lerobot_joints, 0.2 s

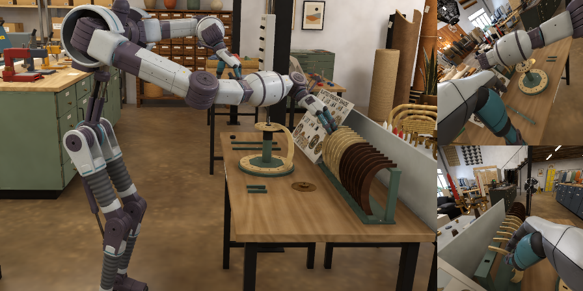R joints 81 3 -66 54 4 -91 134, 978 -16 998, 59 3 -81, 18 -98 9, 0, tips 22 47 154, 30 68 154, 6 67 153. L joints 113 65 -99 140 60 -66 60, 517 156 1121, -1 1 -100, -93 37 1, 86, tips 21 14 152, 22 -130 153, 9 -54 93. Torso joints 531. Base. Camera 880 -1811 1437, -19 94 -29, 98 21 2
{"right_j1.pos": 80.7, "right_j2.pos": 3.2, "right_j3.pos": -66.4, "right_j4.pos": 53.9, "right_j5.pos": 4.0, "right_j6.pos": -90.8, "right_j7.pos": 134.2, "right_grip.pos": 0, "right_thumb_x.pos": 21.8, "right_thumb_y.pos": 47.1, "right_thumb_z.pos": 153.5, "right_index_x.pos": 30.5, "right_index_y.pos": 68.2, "right_index_z.pos": 154.3, "right_middle_x.pos": 5.8, "right_middle_y.pos": 67.2, "right_middle_z.pos": 153.3, "left_j1.pos": 113.0, "left_j2.pos": 65.2, "left_j3.pos": -98.6, "left_j4.pos": 139.9, "left_j5.pos": 59.8, "left_j6.pos": -66.3, "left_j7.pos": 60.3, "left_grip.pos": 72, "left_thumb_x.pos": 21.3, "left_thumb_y.pos": 14.1, "left_thumb_z.pos": 151.7, "left_index_x.pos": 21.6, "left_index_y.pos": -129.6, "left_index_z.pos": 152.7, "left_middle_x.pos": 8.9, "left_middle_y.pos": -54.3, "left_middle_z.pos": 92.6, "t1.pos": 531.1, "forward.pos": 0.0, "left.pos": 0.0, "turn_left.pos": 0.0}

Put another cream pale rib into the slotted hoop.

{"right_j1.pos": 80.8, "right_j2.pos": 3.2, "right_j3.pos": -66.3, "right_j4.pos": 54.0, "right_j5.pos": 4.0, "right_j6.pos": -91.0, "right_j7.pos": 134.1, "right_grip.pos": 0, "right_thumb_x.pos": 21.6, "right_thumb_y.pos": 55.9, "right_thumb_z.pos": 150.8, "right_index_x.pos": 30.0, "right_index_y.pos": 61.6, "right_index_z.pos": 151.8, "right_middle_x.pos": 5.8, "right_middle_y.pos": 61.8, "right_middle_z.pos": 150.8, "left_j1.pos": 113.0, "left_j2.pos": 65.2, "left_j3.pos": -98.5, "left_j4.pos": 139.9, "left_j5.pos": 59.8, "left_j6.pos": -66.3, "left_j7.pos": 60.3, "left_grip.pos": 72, "left_thumb_x.pos": 21.5, "left_thumb_y.pos": 14.0, "left_thumb_z.pos": 151.4, "left_index_x.pos": 21.6, "left_index_y.pos": -129.6, "left_index_z.pos": 153.1, "left_middle_x.pos": 8.9, "left_middle_y.pos": -54.3, "left_middle_z.pos": 92.7, "t1.pos": 531.1, "forward.pos": 0.0, "left.pos": -0.2, "turn_left.pos": 0.0}
